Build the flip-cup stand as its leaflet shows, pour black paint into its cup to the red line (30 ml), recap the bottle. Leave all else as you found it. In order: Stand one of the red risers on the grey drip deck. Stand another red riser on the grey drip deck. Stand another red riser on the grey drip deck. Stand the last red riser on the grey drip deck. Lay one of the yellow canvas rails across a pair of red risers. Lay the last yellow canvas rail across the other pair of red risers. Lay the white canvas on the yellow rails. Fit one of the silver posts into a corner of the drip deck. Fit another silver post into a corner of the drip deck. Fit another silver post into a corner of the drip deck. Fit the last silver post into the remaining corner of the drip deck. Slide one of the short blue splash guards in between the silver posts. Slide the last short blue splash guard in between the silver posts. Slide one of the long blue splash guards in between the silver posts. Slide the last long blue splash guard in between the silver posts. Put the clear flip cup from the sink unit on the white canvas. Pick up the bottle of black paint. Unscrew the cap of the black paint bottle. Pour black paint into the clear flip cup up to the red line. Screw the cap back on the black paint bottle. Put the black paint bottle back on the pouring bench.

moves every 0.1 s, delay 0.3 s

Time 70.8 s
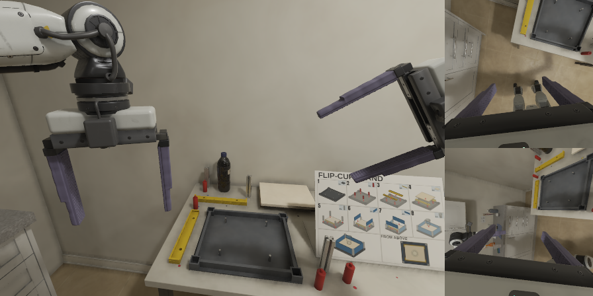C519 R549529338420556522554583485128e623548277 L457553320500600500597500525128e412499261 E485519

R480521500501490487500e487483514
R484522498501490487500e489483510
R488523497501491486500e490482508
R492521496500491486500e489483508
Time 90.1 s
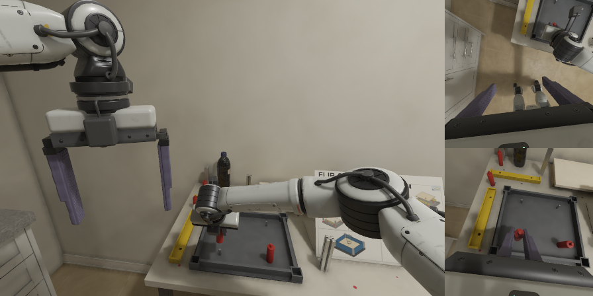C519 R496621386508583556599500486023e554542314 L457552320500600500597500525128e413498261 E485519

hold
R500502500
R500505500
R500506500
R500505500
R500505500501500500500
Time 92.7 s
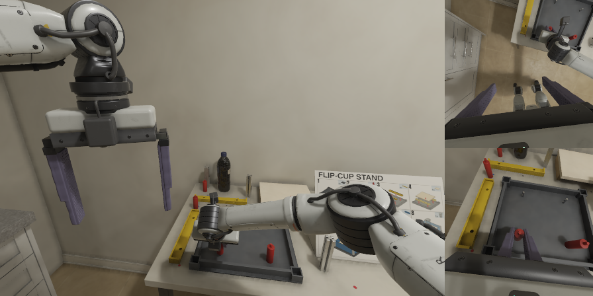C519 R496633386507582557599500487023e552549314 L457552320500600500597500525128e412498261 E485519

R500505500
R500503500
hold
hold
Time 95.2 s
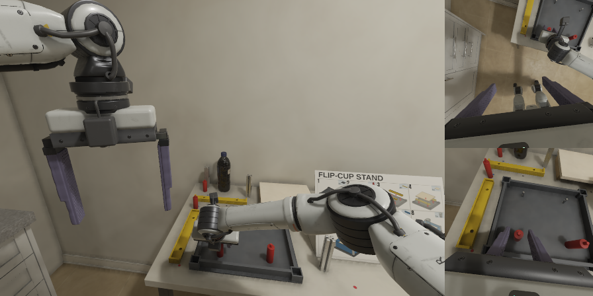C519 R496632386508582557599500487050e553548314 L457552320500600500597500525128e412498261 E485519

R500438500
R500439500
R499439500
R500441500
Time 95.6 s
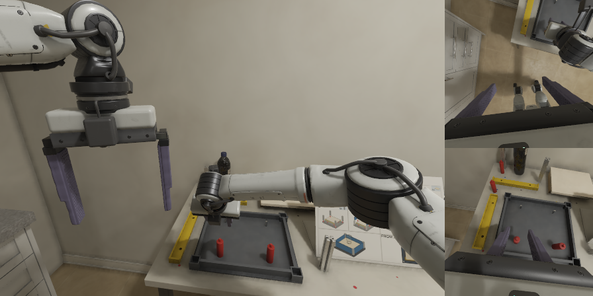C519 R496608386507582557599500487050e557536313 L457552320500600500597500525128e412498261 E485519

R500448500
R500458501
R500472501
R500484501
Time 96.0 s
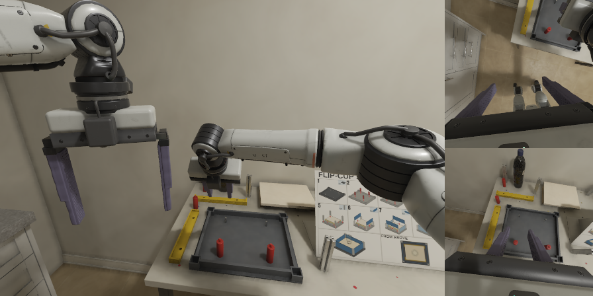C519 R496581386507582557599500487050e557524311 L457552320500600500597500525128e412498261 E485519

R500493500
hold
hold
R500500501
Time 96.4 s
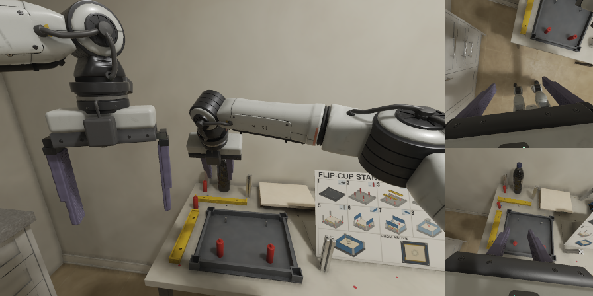C519 R496567386507582557599500487050e556518309 L457552320500600500597500525128e412498261 E485519

B500500497
B502500490
B503500479
R501501501 B505500469
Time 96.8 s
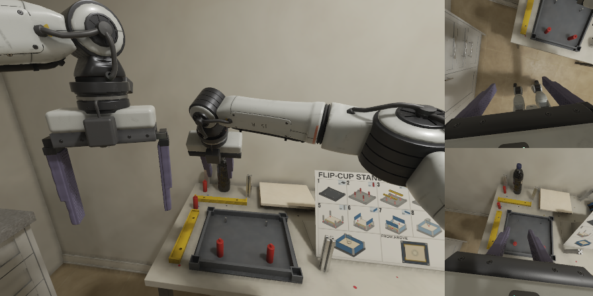C519 R496567386508582557599500487050e556518309 L457552320500600500597500525128e412498261 E485519

B506500459
R502500500 L501500501 B508500451
B509499443
R501500500500501500500 B510499436
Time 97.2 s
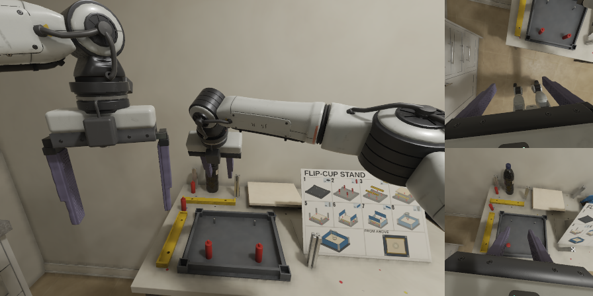C519 R496567386508582557599500487050e554518310 L457552320500600500597500525128e412498259 E485519

L502500500 B510499430
B511499426
R501500500 B511499423
B512499422
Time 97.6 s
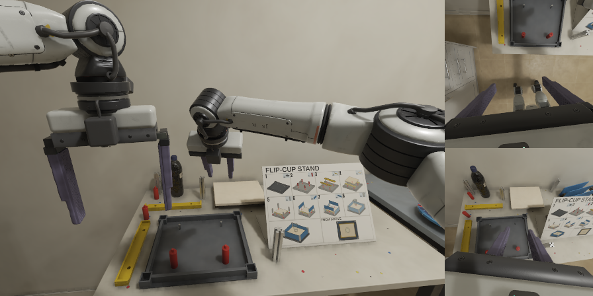C519 R497567386508582557599500486050e553518310 L457552320500600500597500525128e412498258 E485519

B512500421
B512500422
B511499425
L500500500 B510499429
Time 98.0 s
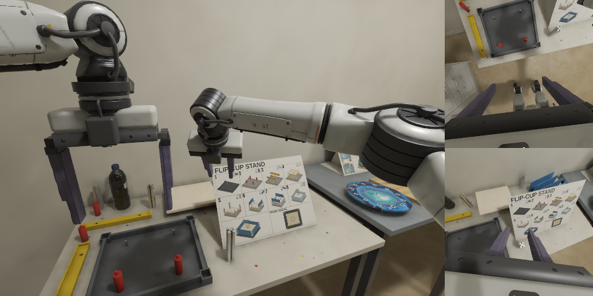C519 R497567386508582557599500486050e553518310 L457552320500600500597500525128e412498258 E485519

B510499434
B509499440
B508500448
R499499500 B506500457
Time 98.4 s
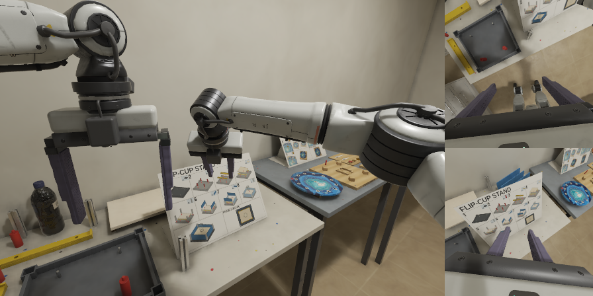C519 R497567386508582557599500486050e554518310 L457552320500600500597500525128e412498258 E485519

R498499499 L499500499 B505500466
B504500475
R499500500 L499500500 B503500485
R498500500 L498500500 B502500496
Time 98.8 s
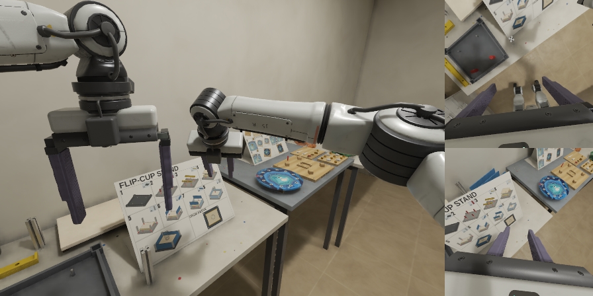C519 R497567386508582557599500486050e555518309 L457553320500600500597500525128e412498260 E485519

B507500507
L499500499 B518500518
B531501528
R499503503499499500500 B542501537
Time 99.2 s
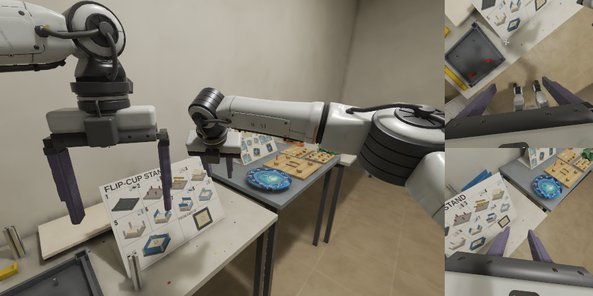C519 R496567386508582557599500486050e555518309 L457552320500600500597500525128e413499261 E485519

R498502502 L498501502 B550502545
B556503552
B561503556
B564503558
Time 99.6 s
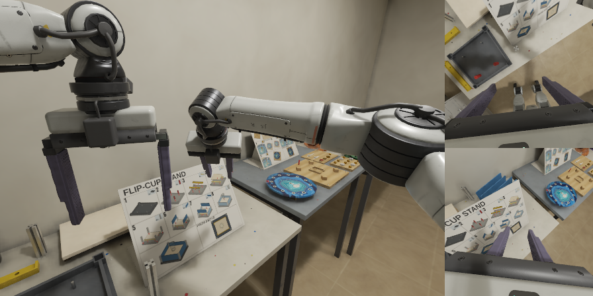C519 R496567386507582557599500487050e558518305 L457553320500600500597500525128e414498260 E485519

B564503559
R499500500 B562504558
R499499499 B558503554
B552503548
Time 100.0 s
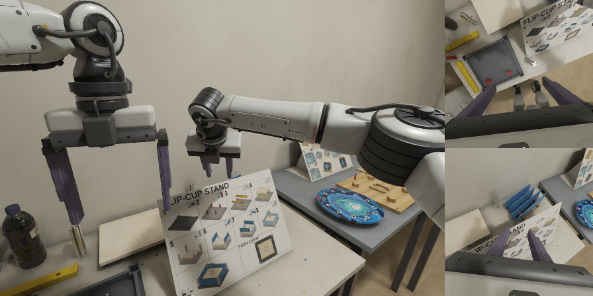C519 R496567386507582557599500487050e558518304 L456552320500600500597500525128e414498259 E485519

B544502541
B535501532
B524500523
R502499499 B513500512
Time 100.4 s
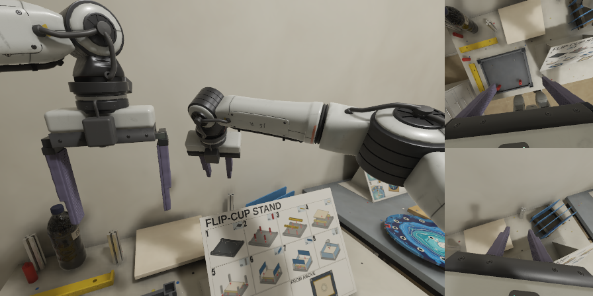C519 R496567386507582557599500487050e557518305 L456553320500600500597500525128e414498259 E485519

R503499499 L502499498
hold
R501499499
hold
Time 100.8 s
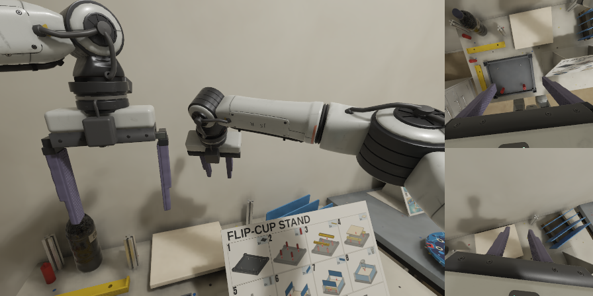C519 R496567386508582557599500487050e555518309 L457553320500600500597500525128e413498260 E485519

hold
hold
hold
L493506500501498500460
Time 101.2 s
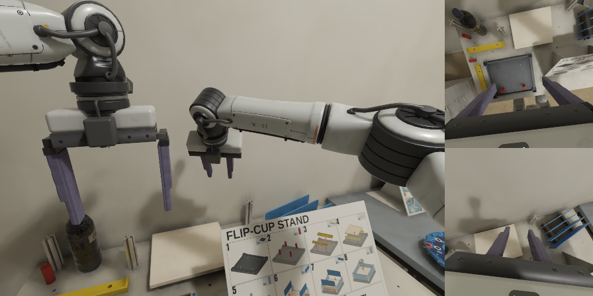C519 R496567386507582557599500487050e556518309 L457553320500600500597500525128e412498261 E485519

L484514501502495500460
L473523501502492501460
L465529502503491501500
L459535502504489502460
L455538502504487502462e470512485
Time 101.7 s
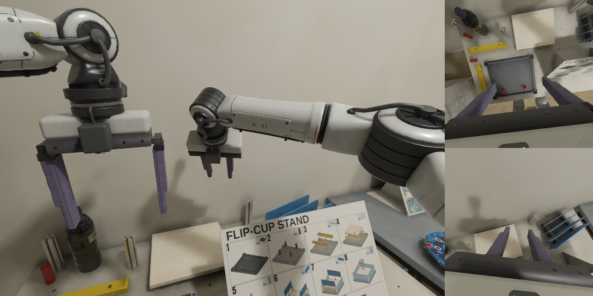C519 R496567386507582557599500487050e556518309 L453555320500600502596500529128e409499260 E485519

L453539502504487502500e472512484
L453538501504487502500e474513485
L454539501504487503500
L453539502504487504500
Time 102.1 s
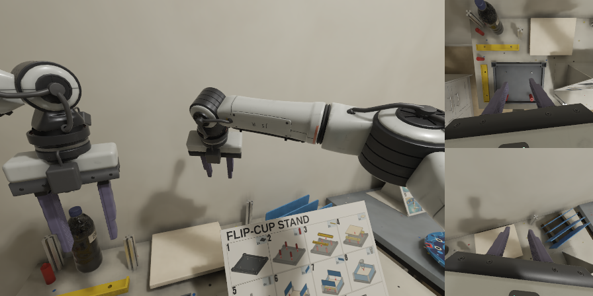C519 R496567386507582557599500487050e556518309 L436570321497600507590500544050e396504255 E485519

L453538502504487503500
L453538501504487503500
L453539501504487504500e483524492
L453539501504487504500
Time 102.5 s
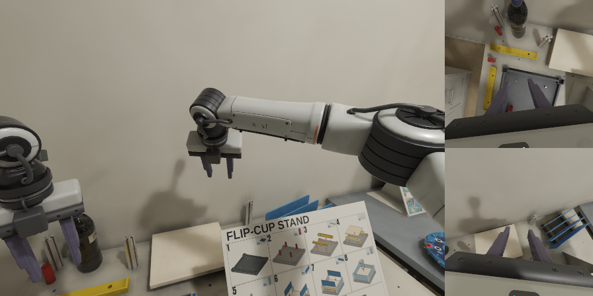C519 R496567386507582557599500487050e556518309 L415588322491599512579500561050e386511249 E485519

L453538501503488504500e486527494
L455536501503488504500e489526496
L461532501503489504500
L468526501502491504500
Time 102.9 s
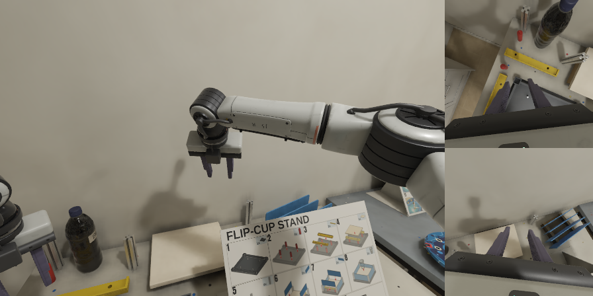C519 R496567386507582557599500487050e556518309 L395605322484598514565500576050e378521245 E485519

L478517500502494503500
L487510500501497501500e497509498
L494504500
L498501500
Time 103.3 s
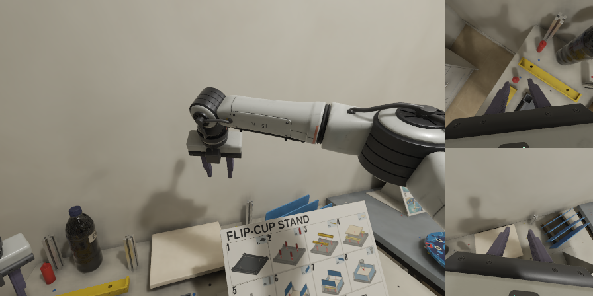C519 R496567386507582557599500487050e556518309 L377619323476596514552500585050e375530244 E485519

hold
hold
hold
L500511500501499501500
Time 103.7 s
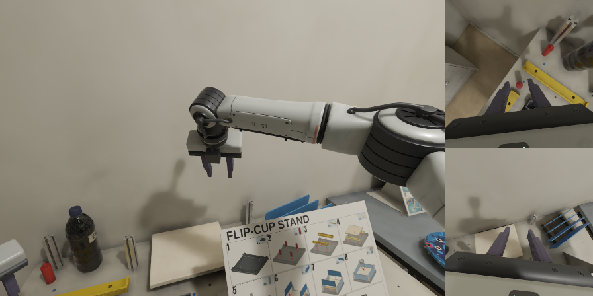C519 R496567386507582557599500487050e556518309 L374622323475596514550500587050e374532244 E485519

L500523499
L500530499
L499530500
L500525500
L500517500
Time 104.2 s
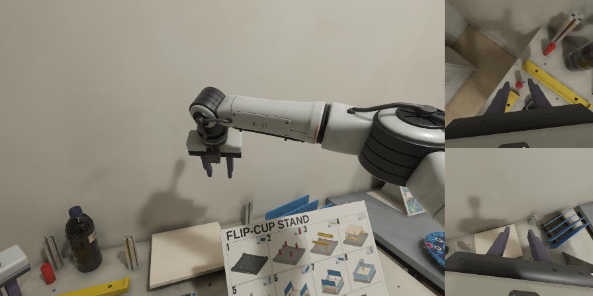C519 R496567386507582557599500487050e556518309 L374626323474595515549500587050e374534245 E485519

L500508500
hold
L501500500
L501500500500500500460
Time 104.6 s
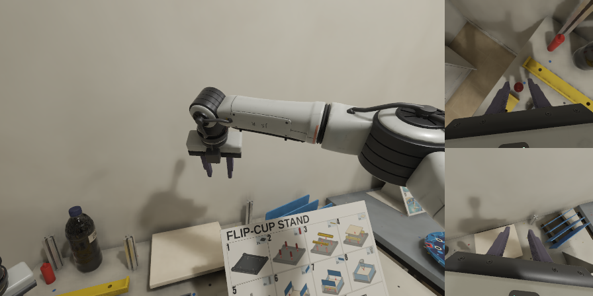C519 R496567386507582557599500487050e556518309 L373637323474595515549500587050e375539247 E485519

L500500500500500500460
L500500500500500500460
L500500500500500500460
L500500500500500500475
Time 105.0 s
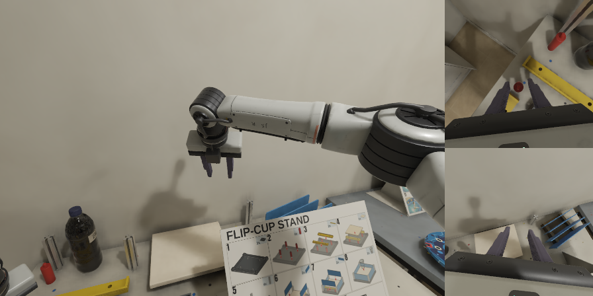C519 R496567386507582557599500487050e556518309 L374638322474595515549500587050e375540247 E485519

hold
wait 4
L500489500
L501476500500501500500
L511464498500505500500
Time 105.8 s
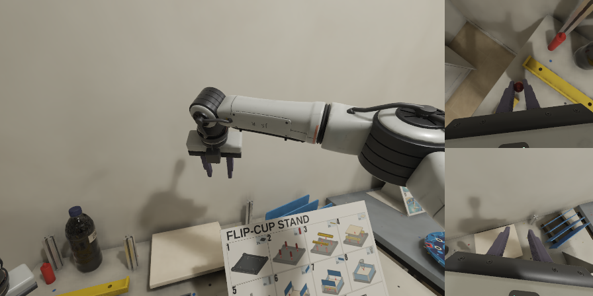C519 R496567386507582557599500487050e556518309 L374638322474595515549500587023e375540247 E485519

L524458495499510500500
L540462491499511500500
L554471489499510500500
L561481487499510500500
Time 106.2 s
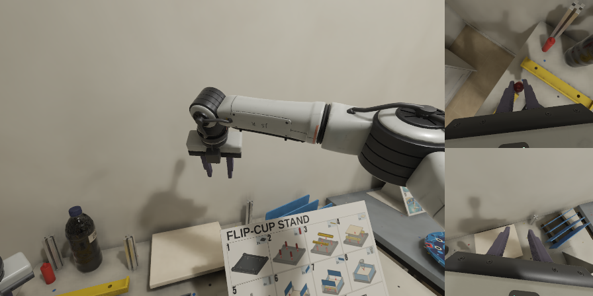C519 R496567386507582557599500487050e556518309 L377626322475595517554499584023e374536244 E485519

L563489486499510500500
L556502487499510500500
L545513490499511499500
L528519494499509499500
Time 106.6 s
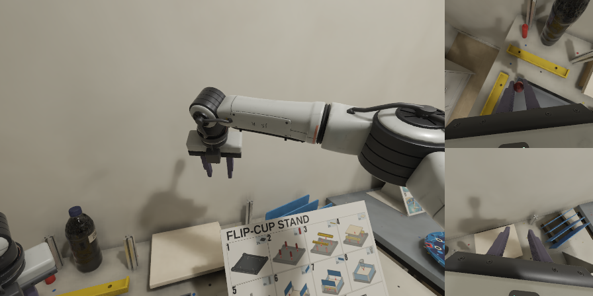C519 R496567386507582557599500487050e556518309 L400615317477595520566500575023e375529243 E485519

L512518498500506499500
L503511499
hold
hold
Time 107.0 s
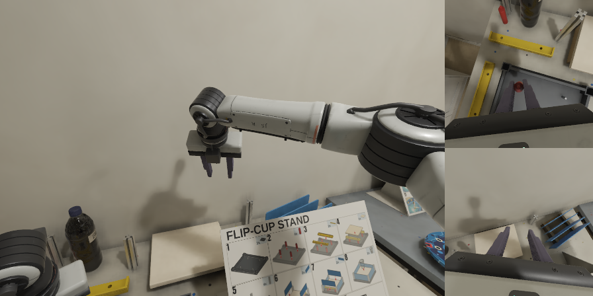C519 R496567386507582557599500487050e556518309 L417620313480595522576501565023e379529250 E485519

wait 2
L500501501
L500503501
L500505500
L500506499
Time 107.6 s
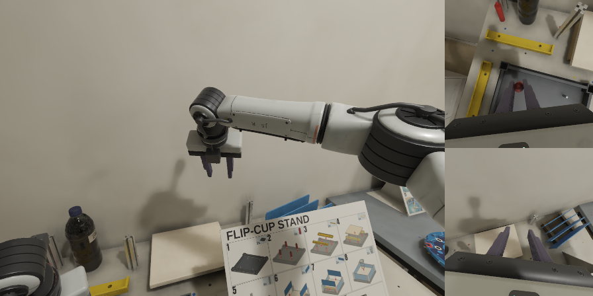C519 R496567386507582557599500487050e556518309 L417622313481596523577500564023e378530250 E485519

L500506499e502498502
L500506500e501500502
L501505500e500502501
L500505500
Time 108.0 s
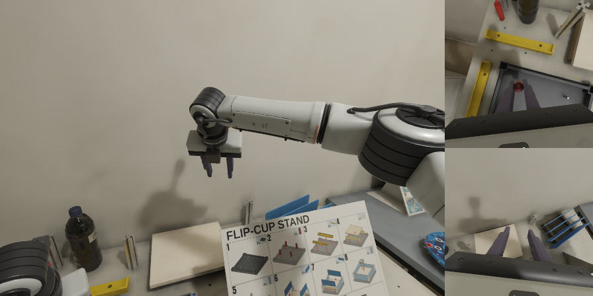C519 R496567386507582557599500487050e556518309 L417624313481595523577500564023e379531250 E485519

L500505500
L500506500
L500506500
L500506500
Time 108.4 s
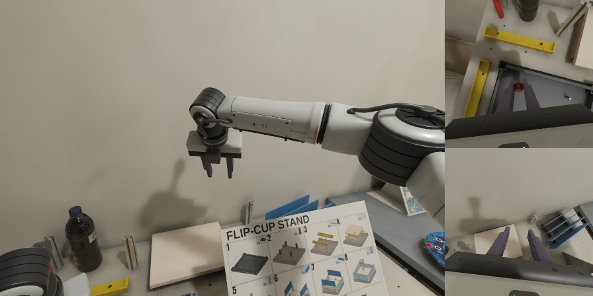C519 R496567386507582557599500487050e556518309 L417626313481596523577500564023e379532251 E485519

L500505500
L500505500
L500506500
L500506500
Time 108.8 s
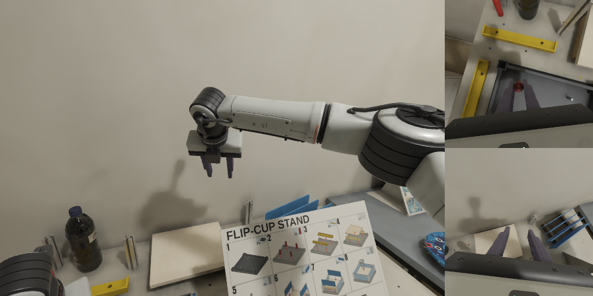C519 R496567386507582557599500487050e556518309 L417629313481596523577500564023e379533252 E485519

L500505500
L500505500
L500506500
L500506500
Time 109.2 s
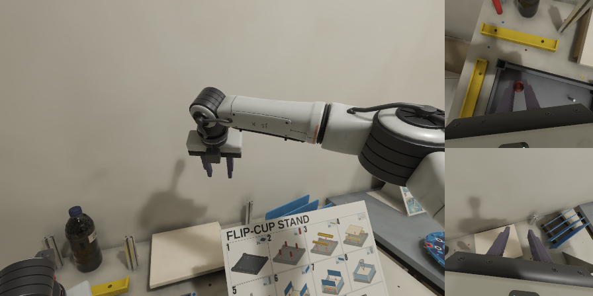C519 R496567386507582557599500487050e556518309 L417631313481595523577500564023e379534253 E485519

L500505500
L500505500
L500506500
L500506500
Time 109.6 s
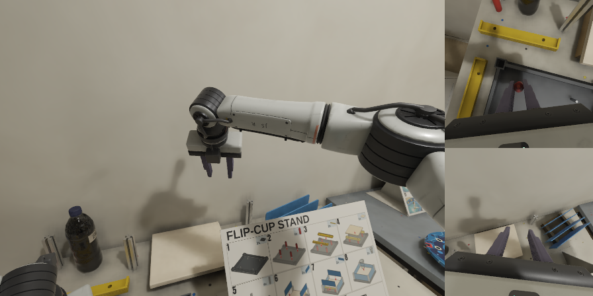C519 R496567386507582557599500487050e556518309 L417634313481596523577500564023e380536253 E485519

L500506500
L500504500
hold
hold
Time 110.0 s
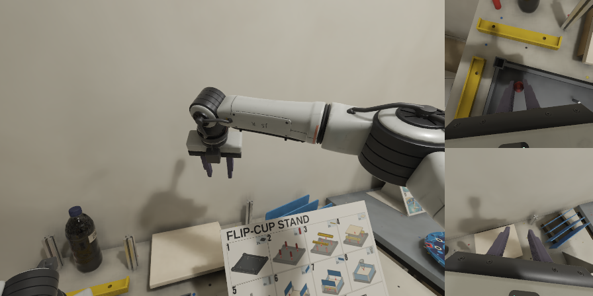C519 R496567386507582557599500487050e556518309 L417636313481596523577500564023e380537254 E485519

L500500500
hold
hold
hold
hold
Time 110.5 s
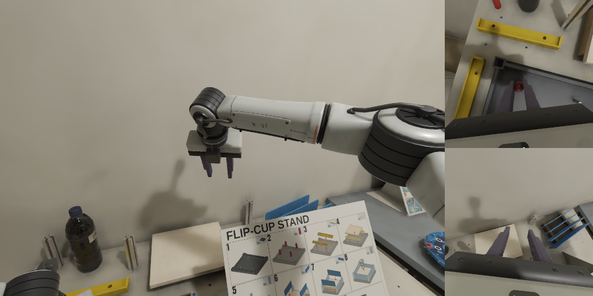C519 R496567386507582557599500487050e556518309 L417636313481595523577500564023e380537254 E485519

hold
L500501500500500500527
hold
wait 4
L500496500
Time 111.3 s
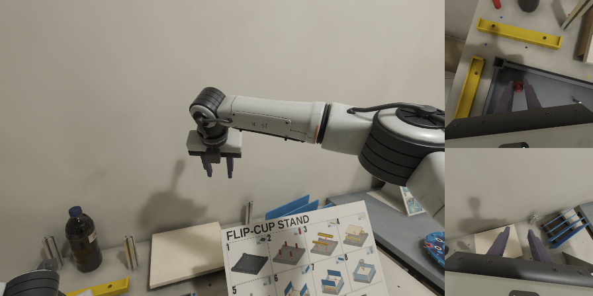C519 R496567386507582557599500487050e556518309 L417637313481595523577500564037e380537254 E485519

L500487500
L498478502
L493472506
L484472515502500501500
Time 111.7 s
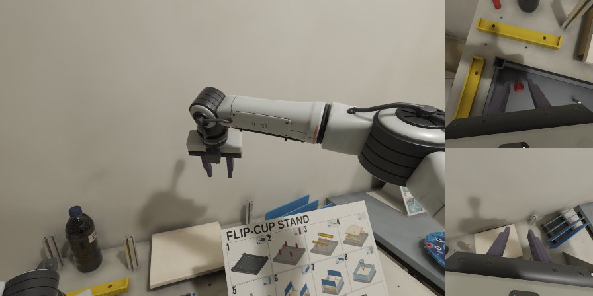C519 R496567386507582557599500487050e556518309 L417635313481595523577500564050e380537254 E485519

L470483529504501503500
L458494539505501504500
L454498544506500505500
L454498544506500505500e504505507
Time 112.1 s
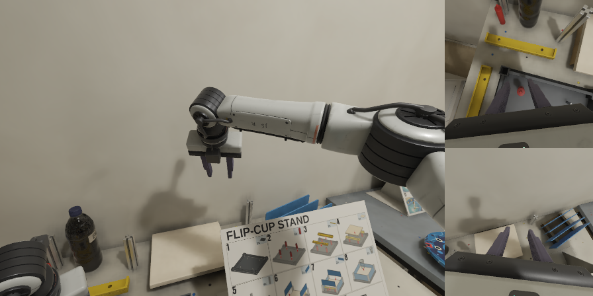C519 R496567386507582557599500487050e556518309 L412624318480595525577500563050e378532250 E485519

L454498544506501505500e506504509
L453498544507501505500
L454499544507501505500
L456498543507501505500
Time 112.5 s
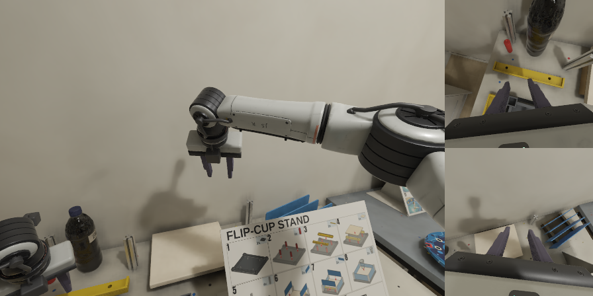C519 R496567386507582557599500487050e556518309 L392623337474591532578500563050e379534252 E485519

L462498537506501505500
L471498529505501504500
L481499520504500503500
L489500512
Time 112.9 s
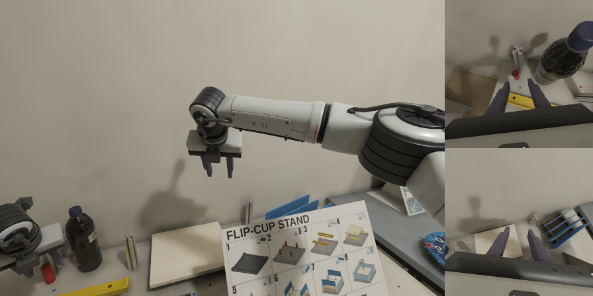C519 R496567386507582557599500487050e556518309 L373622355469586540579500562050e382538257 E485519

L496500505
hold
hold
hold
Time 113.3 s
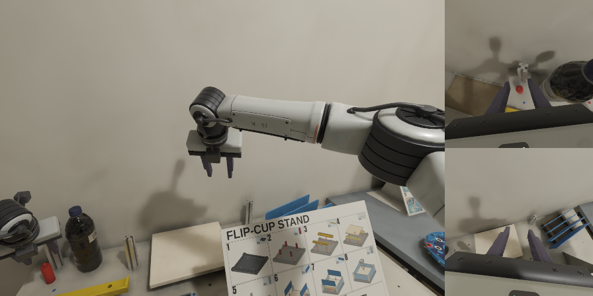C519 R496567386507582557599500487050e556518309 L365621363466583544579500562050e386542261 E485519

hold
L499511500500500501500
L498522499
L499529498
L500529500501501500500
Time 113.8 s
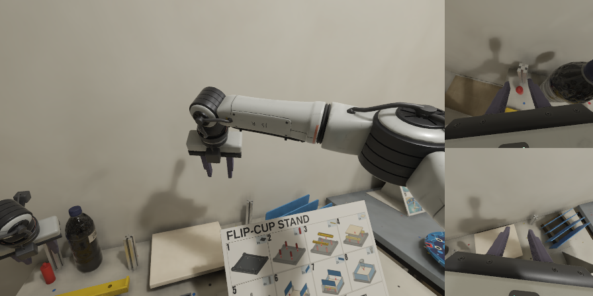C519 R496567386507582557599500487050e556518309 L365621363466583544579500562050e386543261 E485519

L500525500
L500518500
L500509500
hold
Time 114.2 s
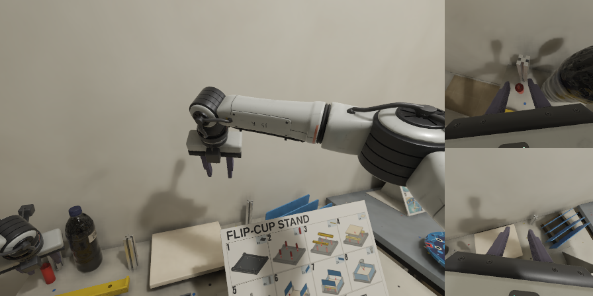C519 R496567386507582557599500487050e556518309 L365632362465583545579500561050e388548263 E485519

hold
L500500500500500500460
L500500500500500500460
L500500500500500500460
L500500500500500500465
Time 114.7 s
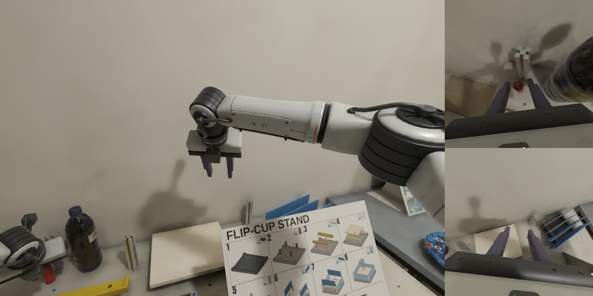C519 R496567386507582557599500487050e556518309 L365637362466582545579500561050e389551263 E485519

hold
hold
hold
hold
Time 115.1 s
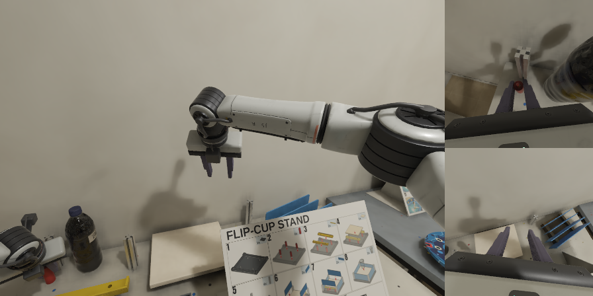C519 R496567386507582557599500487050e556518309 L365637362465582545579500561023e389551263 E485519

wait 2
L500489499
L502477499500501500500
L511465496500505500500
L523461492500511500500e484470484
L538467486499513500500
L552477481499512500500
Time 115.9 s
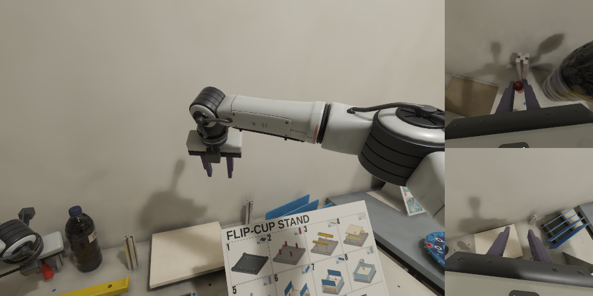C519 R496567386507582557599500487050e556518309 L366631362466582546580500560023e387548262 E485519

L559486478499511500500
L561492477499511499500
L562494477500512499500
L562495477500512500500
